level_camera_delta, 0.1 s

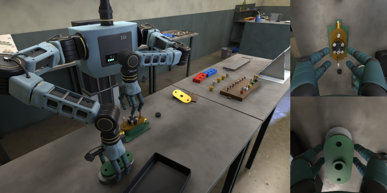R -117 528 422, -1 100 0, -68 0 73, 70, tips 19 -43 131, 19 43 131, -19 43 131, -19 -43 131. L -66 421 648, 0 100 -1, 68 -1 -73, 39, tips 19 28 131, 19 -27 131, -19 -27 131, -19 27 131. Base. Camera 554, -1 49 87, 100 2 0

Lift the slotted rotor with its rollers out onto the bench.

R500495500500500500501t500500500i500500500m500500500r500500500 L500500500500500500501t500500500i500500500m500500500r500499500 B500500500
